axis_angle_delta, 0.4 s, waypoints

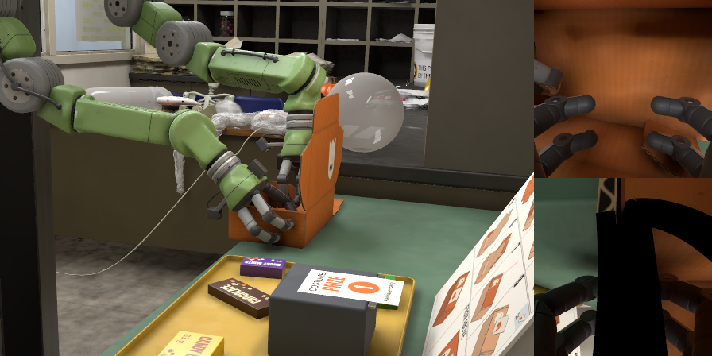R 620 -129 23, 76 0 -65, 0 100 0, 5, tips 18 -8 129, 18 13 125, -18 12 129, -18 -9 129. L 606 -1 39, 10 -22 -97, 1 97 -22, 47, tips 19 31 131, 18 -32 131, -18 -32 130, -18 31 130. Base. Camera 935 -1198 369, -31 93 -22, 95 32 3

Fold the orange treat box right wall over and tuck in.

right position: -0.2 -0.1 -0.9; rotation: 0.00 -1.00 0.03 1.9; gripper: 0.0; thumb: 0.0 0.9 -0.7; index: 0.0 -0.3 -0.2; middle: 0.0 -1.8 -1.2; ring: 0.0 1.6 -1.2
left position: 0.1 3.0 -0.2; rotation: 0.46 0.51 -0.73 0.1; gripper: 4.9; thumb: 0.0 0.1 0.0; index: 0.0 0.0 -0.1; middle: 0.0 0.0 0.0; ring: 0.0 0.0 0.0
base: 0.0 0.0 0.0
